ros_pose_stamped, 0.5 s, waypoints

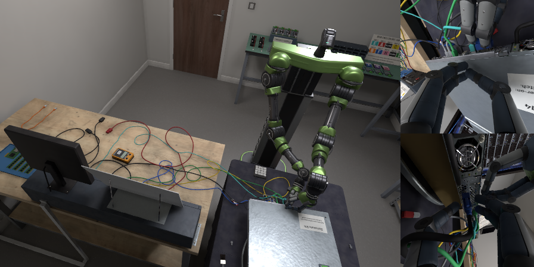R 731 6 905, 91 -40 10, -12 -2 99, 27, tips 0 -23 145, 12 21 146, -12 22 147. L 781 -15 960, 7 -54 -84, 37 80 -48, 0, tips 0 5 142, 12 -7 146, -12 -5 147. Base. Camera 1522 -438 2107, -70 -11 -70, -24 97 8
right_pose: {position: {x: 0.7315, y: 0.0057, z: 0.9049}, orientation: {x: 0.574, y: 0.348, z: 0.424, w: 0.608}}
right_gripper: {position: 0.0269}
right_thumb: {thumb_x: 0.0000, thumb_y: -0.0226, thumb_z: 0.1454}
right_index: {index_x: 0.0115, index_y: 0.0215, index_z: 0.1463}
right_middle: {middle_x: -0.0115, middle_y: 0.0215, middle_z: 0.1467}
left_pose: {position: {x: 0.7811, y: -0.0149, z: 0.9604}, orientation: {x: 0.170, y: 0.944, z: -0.269, w: 0.085}}
left_gripper: {position: 0.0000}
left_thumb: {thumb_x: 0.0000, thumb_y: 0.0049, thumb_z: 0.1418}
left_index: {index_x: 0.0115, index_y: -0.0069, index_z: 0.1463}
left_middle: {middle_x: -0.0115, middle_y: -0.0051, middle_z: 0.1472}
base: {forward: 0.0000, left: 0.0000, turn_left: 0.000}

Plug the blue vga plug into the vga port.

right_pose: {position: {x: 0.7231, y: 0.0099, z: 0.9035}, orientation: {x: 0.574, y: 0.347, z: 0.424, w: 0.608}}
right_gripper: {position: 0.0341}
right_thumb: {thumb_x: 0.0000, thumb_y: -0.0274, thumb_z: 0.1457}
right_index: {index_x: 0.0115, index_y: 0.0241, index_z: 0.1468}
right_middle: {middle_x: -0.0115, middle_y: 0.0234, middle_z: 0.1472}
left_pose: {position: {x: 0.7816, y: -0.0148, z: 0.9601}, orientation: {x: 0.170, y: 0.944, z: -0.269, w: 0.085}}
left_thumb: {thumb_x: 0.0000, thumb_y: -0.0080, thumb_z: 0.1350}
left_index: {index_x: 0.0115, index_y: 0.0046, index_z: 0.1409}
left_middle: {middle_x: -0.0115, middle_y: 0.0061, middle_z: 0.1408}
base: {forward: 0.0002, left: 0.0000, turn_left: 0.000}
